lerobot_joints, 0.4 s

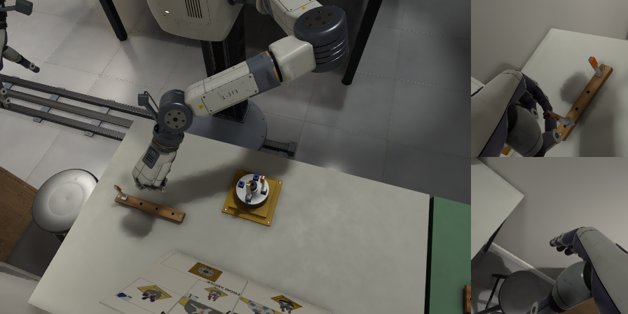R joints 96 58 -69 112 -106 91 -129, 540 -253 291, 0 0 -100, 100 0 0, 96, tips 15 -12 123, 21 106 124, 4 106 125, -13 107 122, -28 104 102. L joints 108 38 -113 97 77 -46 42, 623 117 142, 1 0 -100, -90 43 -1, 0, tips 18 -35 106, 19 -55 108, 6 -43 64, -9 -41 58, -21 -39 54. Torso joints 627. Camera 850 448 834, -44 -21 -87, -32 94 -7
{"right_j1.pos": 96.3, "right_j2.pos": 58.4, "right_j3.pos": -68.7, "right_j4.pos": 112.3, "right_j5.pos": -106.4, "right_j6.pos": 90.8, "right_j7.pos": -129.1, "right_grip.pos": 100, "right_thumb_x.pos": 14.9, "right_thumb_y.pos": -12.0, "right_thumb_z.pos": 123.1, "right_index_x.pos": 21.1, "right_index_y.pos": 105.6, "right_index_z.pos": 124.2, "right_middle_x.pos": 3.9, "right_middle_y.pos": 106.3, "right_middle_z.pos": 125.3, "right_ring_x.pos": -12.5, "right_ring_y.pos": 106.7, "right_ring_z.pos": 121.6, "right_little_x.pos": -28.1, "right_little_y.pos": 104.4, "right_little_z.pos": 102.2, "left_j1.pos": 107.8, "left_j2.pos": 38.1, "left_j3.pos": -113.1, "left_j4.pos": 97.5, "left_j5.pos": 77.4, "left_j6.pos": -45.8, "left_j7.pos": 42.4, "left_grip.pos": 0, "left_thumb_x.pos": 17.8, "left_thumb_y.pos": -34.8, "left_thumb_z.pos": 106.0, "left_index_x.pos": 18.9, "left_index_y.pos": -54.7, "left_index_z.pos": 108.0, "left_middle_x.pos": 6.3, "left_middle_y.pos": -43.3, "left_middle_z.pos": 64.5, "left_ring_x.pos": -9.3, "left_ring_y.pos": -40.8, "left_ring_z.pos": 57.6, "left_little_x.pos": -20.6, "left_little_y.pos": -38.6, "left_little_z.pos": 53.7, "t1.pos": 626.8}

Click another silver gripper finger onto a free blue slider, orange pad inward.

{"right_j1.pos": 96.2, "right_j2.pos": 58.3, "right_j3.pos": -68.8, "right_j4.pos": 112.3, "right_j5.pos": -106.5, "right_j6.pos": 90.8, "right_j7.pos": -129.1, "right_grip.pos": 100, "right_thumb_x.pos": 14.9, "right_thumb_y.pos": -12.0, "right_thumb_z.pos": 123.1, "right_index_x.pos": 21.1, "right_index_y.pos": 105.6, "right_index_z.pos": 124.3, "right_middle_x.pos": 3.9, "right_middle_y.pos": 106.3, "right_middle_z.pos": 125.3, "right_ring_x.pos": -12.6, "right_ring_y.pos": 106.7, "right_ring_z.pos": 121.6, "right_little_x.pos": -28.1, "right_little_y.pos": 104.3, "right_little_z.pos": 102.2, "left_j1.pos": 102.1, "left_j2.pos": 54.7, "left_j3.pos": -101.9, "left_j4.pos": 95.6, "left_j5.pos": 109.0, "left_j6.pos": -50.7, "left_j7.pos": -20.0, "left_grip.pos": 0, "left_thumb_x.pos": 18.3, "left_thumb_y.pos": -39.6, "left_thumb_z.pos": 103.5, "left_index_x.pos": 20.0, "left_index_y.pos": -48.7, "left_index_z.pos": 104.5, "left_middle_x.pos": 6.3, "left_middle_y.pos": -43.3, "left_middle_z.pos": 64.4, "left_ring_x.pos": -9.5, "left_ring_y.pos": -40.6, "left_ring_z.pos": 57.7, "left_little_x.pos": -20.1, "left_little_y.pos": -38.6, "left_little_z.pos": 54.0, "t1.pos": 628.0}
